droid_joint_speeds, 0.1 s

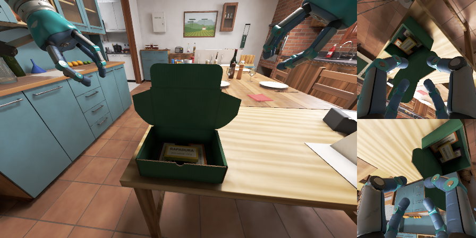R joints 60 60 -41 114 82 -78 -36, 482 -183 1084, 32 39 -86, -20 92 34, 41, tips 0 -29 122, 25 0 121, 0 25 121, -25 0 121. L joints 49 63 -34 105 101 -84 -45, 449 243 1045, 2 -50 -86, 3 86 -50, 44, tips 0 31 122, 27 0 122, 0 -27 122, -27 0 122. Torso joints 493. Base. Head 5 32. Camera 165 8 1109, 85 8 -53, 9 -100 0

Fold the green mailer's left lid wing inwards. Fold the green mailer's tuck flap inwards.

[0.11, -0.22, -0.09, -0.22, 0.07, 0.01, -0.51, 0.59, 0.000, 0.000, 0.000, 0.010, 0.000, -0.003, 0.000, 0.011, -0.003, -0.009, 0.000, -0.001, -0.07, 0.09, 0.18, -0.45, 0.30, -0.02, 0.06, 0.59, 0.000, -0.012, 0.002, 0.000, 0.000, 0.000, 0.000, 0.000, 0.000, 0.000, 0.000, 0.000, 0.000, 0.000, 0.000, 0.00, 0.00, 0.00]
